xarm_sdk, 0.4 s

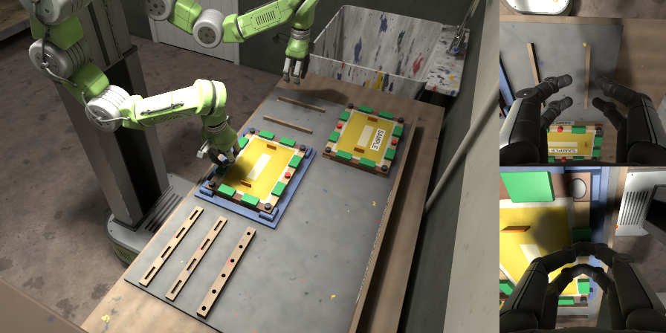R 408 -93 73, 1 21 -98, -100 1 -1, 0, tips 19 -3 145, 18 5 145, -18 4 146, -18 -5 146. L 459 314 131, 0 0 -100, 0 100 0, 30, tips 18 23 146, 18 -23 146, -18 -23 147, -18 23 147. Base. Camera 801 -720 813, -31 62 -72, 89 45 0
right.set_servo_cartesian([407.8, -92.6, 73.1, -179.5, 11.9, -90.4])
right.set_gripper_position(0)
right.move_thumb(18.7, -3.4, 144.5)
right.move_index(18.4, 4.9, 144.9)
right.move_middle(-18.4, 3.6, 145.7)
right.move_ring(-18.4, -4.8, 145.7)
left.set_servo_cartesian([459.1, 314.4, 130.7, 179.8, 0.1, 179.8])
left.set_gripper_position(200)
left.move_thumb(18.2, 23.2, 146.4)
left.move_index(18.4, -22.5, 146.5)
left.move_middle(-18.4, -22.6, 146.5)
left.move_ring(-18.4, 22.7, 146.6)
base.move(0.0, 0.0, 0.0)

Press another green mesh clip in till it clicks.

right.set_servo_cartesian([401.5, -94.0, 51.7, -179.8, 12.1, -90.4])
right.move_thumb(19.0, 35.5, 110.9)
right.move_index(18.4, -47.6, 89.8)
right.move_middle(-18.4, -48.4, 88.7)
right.move_ring(-18.4, 47.1, 87.9)
left.set_servo_cartesian([458.1, 314.2, 130.9, 179.8, 0.0, 179.8])
left.set_gripper_position(203)
left.move_thumb(18.2, 23.9, 146.7)
left.move_index(18.4, -23.1, 146.1)
left.move_middle(-18.4, -22.2, 146.6)
left.move_ring(-18.4, 22.3, 146.6)
base.move(-0.2, 0.0, 0.0)
